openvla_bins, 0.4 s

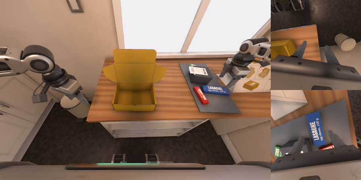R 540 -56 544, 18 63 76, -16 78 -61, 80. L -270 42 419, 0 62 79, -94 -27 21, 60. Base. Head 0 52. Camera 1307, 0 -62 -79

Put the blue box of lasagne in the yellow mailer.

129 156 166 128 127 127 186 128 128 128 128 128 128 138 128 128 128 128 128
